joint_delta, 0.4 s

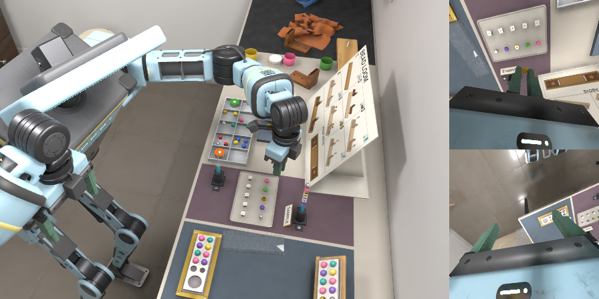R joints 154 52 -72 119 -47 115 -100, 326 -236 336, 0 0 -100, 0 100 0, 110. L joints 123 30 -80 74 89 -101 34, 612 206 130, -1 0 -100, 17 98 -1, 13. Torso joints 355. Base. Camera 790 -550 1031, -28 62 -73, 91 42 0

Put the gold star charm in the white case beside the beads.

R501500501499501501500500 L497432502592509501559497 B500500500
